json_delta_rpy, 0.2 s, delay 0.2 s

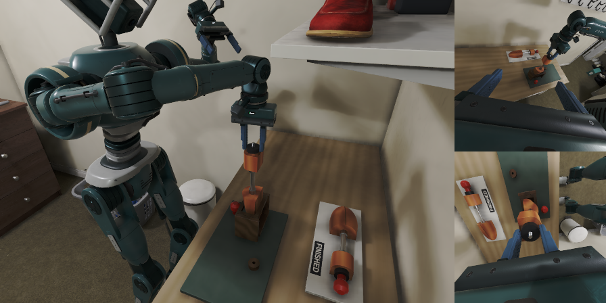R 473 10 314, 1 0 -100, -99 -12 -1, 37. L 257 285 509, 72 -41 -56, -44 -89 10, 110. Base. Camera 698 -606 686, -38 77 -51, 90 43 -3

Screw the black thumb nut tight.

{"right": {"grip": 0.28}}
